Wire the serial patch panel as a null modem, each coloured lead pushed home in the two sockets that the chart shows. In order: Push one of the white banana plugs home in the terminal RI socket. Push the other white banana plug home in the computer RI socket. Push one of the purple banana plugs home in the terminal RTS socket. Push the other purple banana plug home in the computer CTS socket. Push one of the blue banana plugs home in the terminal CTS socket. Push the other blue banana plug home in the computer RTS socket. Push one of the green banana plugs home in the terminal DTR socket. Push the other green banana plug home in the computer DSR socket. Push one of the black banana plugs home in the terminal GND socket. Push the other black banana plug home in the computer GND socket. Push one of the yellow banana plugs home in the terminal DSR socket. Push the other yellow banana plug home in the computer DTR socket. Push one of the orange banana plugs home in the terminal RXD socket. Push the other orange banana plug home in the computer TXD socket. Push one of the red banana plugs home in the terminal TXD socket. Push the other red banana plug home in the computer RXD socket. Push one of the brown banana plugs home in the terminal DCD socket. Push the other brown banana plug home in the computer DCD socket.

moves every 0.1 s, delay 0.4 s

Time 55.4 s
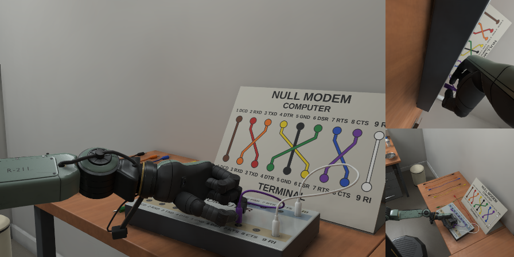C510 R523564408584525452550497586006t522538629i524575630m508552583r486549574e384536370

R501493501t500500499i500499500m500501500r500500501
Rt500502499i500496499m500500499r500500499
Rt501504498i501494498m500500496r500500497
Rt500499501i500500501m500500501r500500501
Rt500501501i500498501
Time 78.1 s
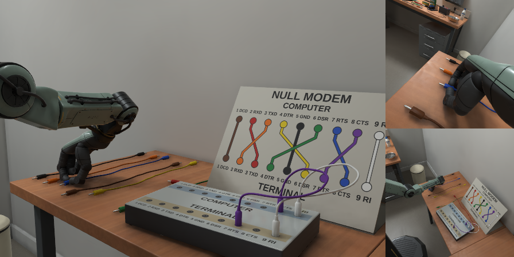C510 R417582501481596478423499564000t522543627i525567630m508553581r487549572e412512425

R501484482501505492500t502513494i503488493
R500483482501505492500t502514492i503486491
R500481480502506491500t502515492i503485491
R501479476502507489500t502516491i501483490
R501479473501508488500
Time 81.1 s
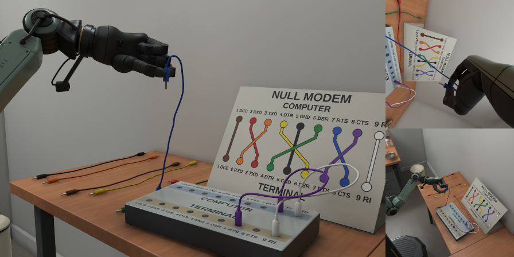C510 R492504442583528452550496586000t523544628i525567631m508554576r487551567e391534385

R521548467
R517553469
R516554470
R517555470
R517555471
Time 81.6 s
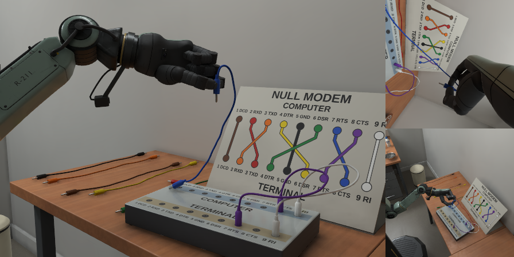C510 R515512422584527452551496586000t523544628i525567631m508554576r487551567e392535378

R517555479
R516552489
R513541498
R509529503
R504515503
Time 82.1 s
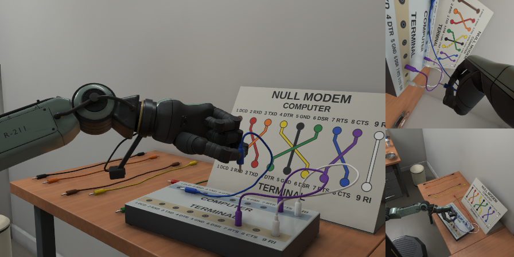C510 R524540405584527452550496586000t523544628i525567631m508554576r487551567e384536370

R501505502
Rt502515492i503484491
Rt501511495i502488494m500501499r500501500
Rt501508497i502491496
hold
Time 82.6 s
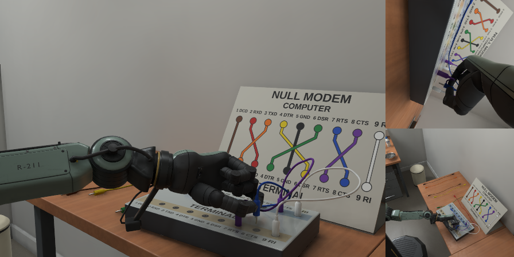C510 R530559403584526452550496586000t523544628i525567631m508554576r487551567e388536371

Ri501491495
hold
hold
hold
hold
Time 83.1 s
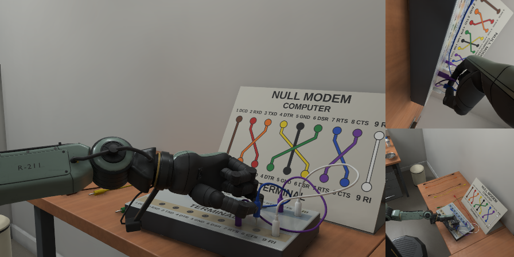C510 R530559403584527452550496586000t523543629i526567631m508555575r487552567e388536372

hold
hold
R499504500
R500508500500500501500
R500509500
R500506500
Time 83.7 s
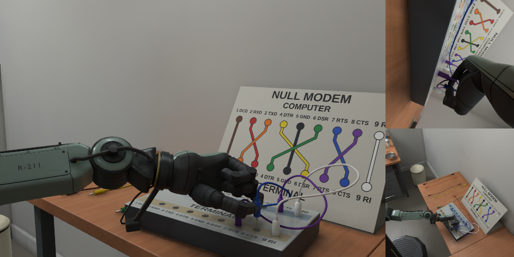C510 R530559403584527453550496586000t522543629i525567631m508555575r487552567e388536372

R500504500
R499502500t501511495i502489494m500499501
Rt501512494i502488493
Rt502514493i503486492
R500502500t502517491i503484490
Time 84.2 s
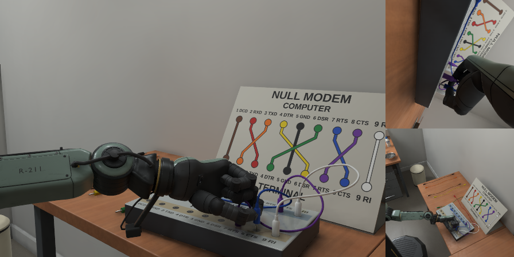C510 R530562403584527453550496586000t522543629i525567631m508555575r487552567e388536372

R500506500t502518490i504482489
R499509500
R499508499
Rt503518490
R499503499t503513493i503487492m500499502r500498503
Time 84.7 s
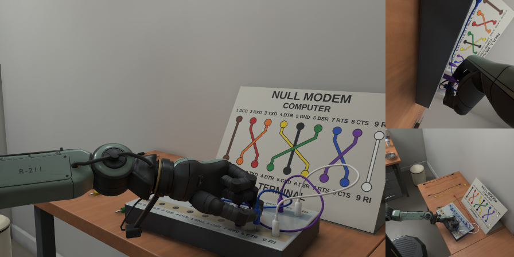C510 R530563403584527453550496586000t522544629i525567632m508554576r487552567e388536372

R499501499t501507497i501495496m500498508r500498506
Rt500498500i499504499m500500509r500496509
Rt500495500i496507499m500500508r500499507
Rt500494500i498508499m499501510r500499507
Ri498506499m499500510
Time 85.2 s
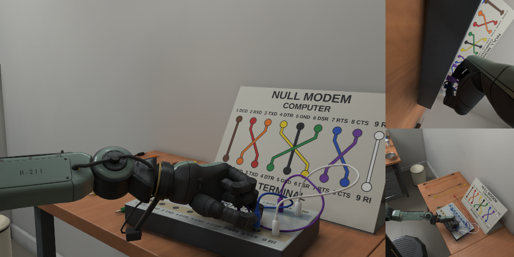C510 R530564404584528453550496586000t522544629i527567632m508554578r487551568e389536372

Rt500498500i499504499m499501507
R502500500i499501500m500501505
R502494500t500501500i500498500
R502489499t500502500i500499500m500501500
R502487499t500501500i500499500m500500497
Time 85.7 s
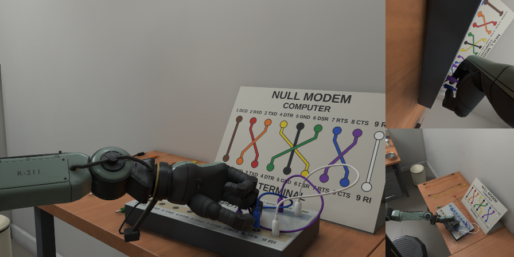C510 R529564403584528453550496587006t522539629i524576630m507552590r487549579e388536372

R502487500t501503499i501498499r500500499
R501492500t500499500i500499500r500499500
Rt500500499i500499499r500499500
Rt501504498i501495498m500500497r500500498
Rt500502500i500498500m500500499r500501500
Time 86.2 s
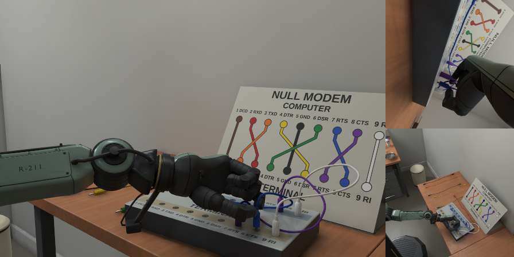C510 R530560403584528453550496586005t522540629i524575630m508553591r487549580e388536372

Rt500503501i500497501
Rt500502502i500497502m500500502r500500502
Rt500503501
Rt500503500i501495500
Rt500504500i501495500
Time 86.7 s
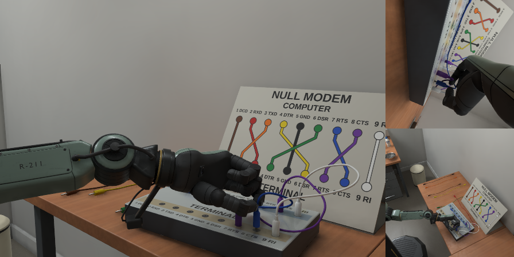C510 R530559403584527453550496586000t523542628i524572629m508552588r487549578e388536372

Rt500504500i501495500
Rt500504500i500495500
Rt499505499i500495499
Ri500494498
Rt500505497i501495497m500500499r500500499
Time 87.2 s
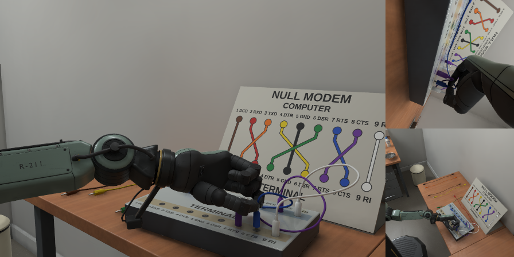C510 R530559403584527453550496586000t523546629i525566631m508552590r487548580e388536372

Rt501512493i502489493m500500497r500500497
Rt503518489i504483489m500499496r500500496
Rt503519488i504482488m500500496
Ri504483489m500500496r500500496
Rm500500496
R500502500m500500496r500500497
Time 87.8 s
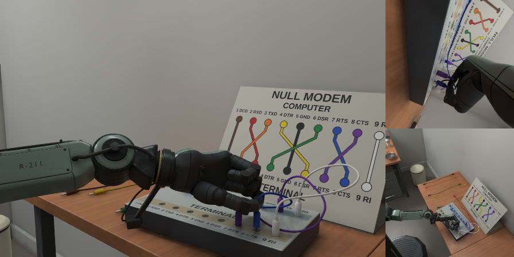C510 R530558403584527452550496586000t522548630i525564631m508552589r487548579e388536372

R500505500m500500496r500501497
R500509500m500500496r500501497
R500513500m500500496r500501497
R500516499r500501497
R499514499m500501498
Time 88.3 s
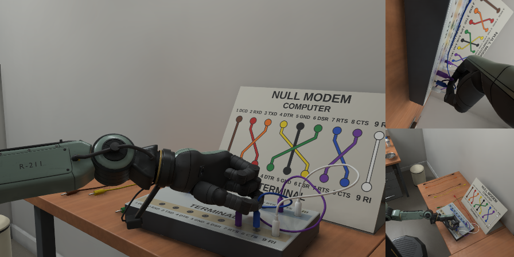C510 R530559403584527453550496586000t522549629i525563631m508552582r487548573e388536372

R499510499r500501498
Rm500502499r500502498
Rm500501499
R500509499t503517489
R500504499t502511492i502490492m500500502r500499503
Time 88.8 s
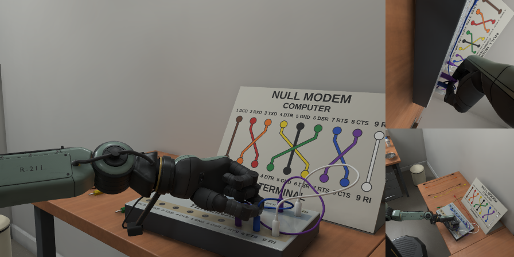C510 R530561403584527453550496586000t522549629i525563631m508552577r487550569e389536372

R500500499t500499497i500501497m500499509r500497508
R500500499t499491501i499510500m500499508r500499509
R499501499t498499500i495503501m500498510r500497509
R496498501t500496501i497505502m500500507r500499506
R493494503t500496500i498504501m500500505
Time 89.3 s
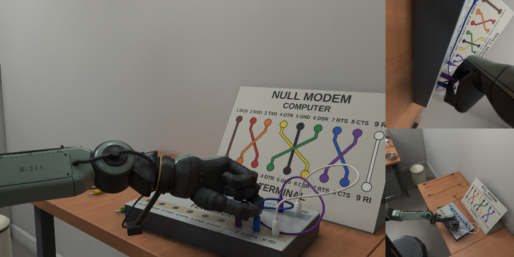C510 R530561403584527453550496586000t523549629i526563631m508554576r487552567e389536372

R490487506t500493500i499507500
R487479508501500501500i499506499
R484473512504501506500
R482471517507501511500i500501500
R486481519509500516500
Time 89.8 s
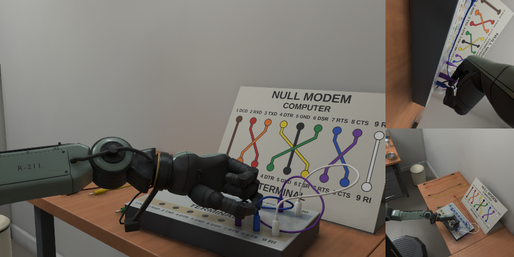C510 R529560404584528452550496586000t522543629i524570631m508552589r487548579e387536371

R492492519511500520500i500499500
R495497518512500521500
R495499517513500521500
R495499516513500521500
R495499516512500521500
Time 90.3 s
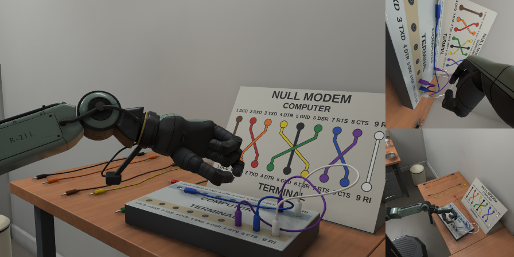C510 R520548412578544455551496586008t522537629i524576631m508552590r487549580e387536372

R496499516512500521500
R496499515512500521500
R496499516512500522500
R496500516513500522500
R496500515513500521500
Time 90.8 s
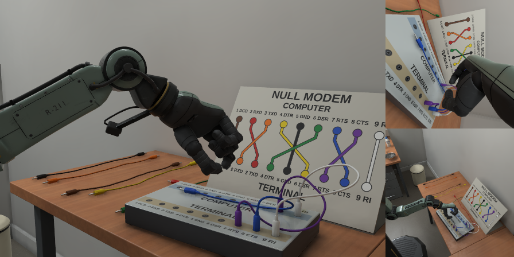C510 R516549422553579470552497585007t522537629i524575631m508552590r487549580e401534378

R497501515512501520500
R496503516512501521500
R495506516512500521500
R495513518512500519500
R494520519511500517500
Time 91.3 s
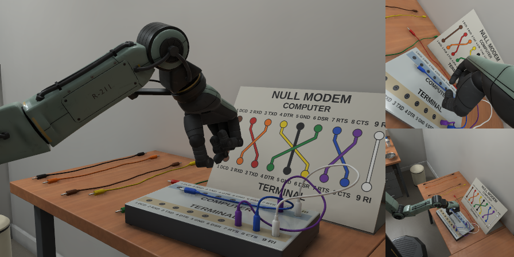C510 R512549432517598492553498585007t522537629i524575631m508552590r487549580e417528382

R494521517508500513500
R495517513505500509500
R497509507503501504500
hold
hold
